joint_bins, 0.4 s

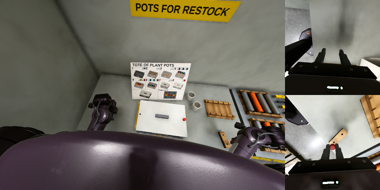R joints -11 3 43 107 42 -104 -144, 251 -518 105, 0 -1 -100, 86 -51 1, 17. L joints -25 9 -9 125 27 -100 -105, 313 228 112, 0 0 -100, 100 0 0, 45. Torso joints 879. Base. Camera 119 7 753, 50 7 -86, 13 -99 0

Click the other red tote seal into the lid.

95 130 83 181 120 106 174 0 128 128 128 128 128 128 128 105 128 128 128 128
